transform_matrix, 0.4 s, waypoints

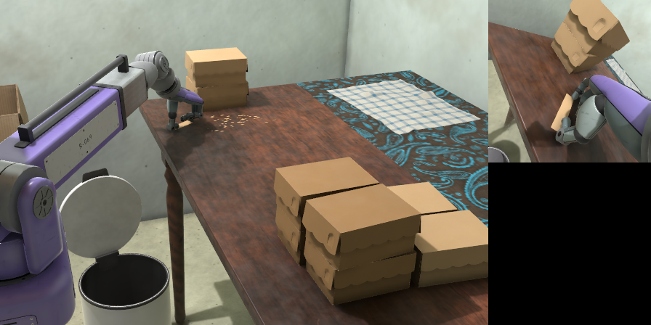R 501 527 748, 2 1 -100, 86 51 2, 21, tips 16 20 105, 17 76 105, 6 36 87, -8 31 79, -18 32 70. Camera 128 -1012 1424, 30 84 -44, 94 -33 1
matrix: -0.506 0.862 0.021 0.501 0.862 0.506 0.010 0.527 -0.002 0.023 -1.000 0.748; gripper: 0.021; thumb: 0.016 0.020 0.105; index: 0.017 0.076 0.105; middle: 0.006 0.036 0.087; ring: -0.008 0.031 0.079; little: -0.018 0.032 0.070

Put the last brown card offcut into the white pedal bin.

matrix: -0.506 0.862 0.021 0.500 0.863 0.506 0.009 0.527 -0.003 0.022 -1.000 0.742; gripper: 0.015; thumb: 0.017 0.025 0.104; index: 0.017 0.071 0.105; ring: -0.008 0.031 0.078; little: -0.018 0.033 0.071
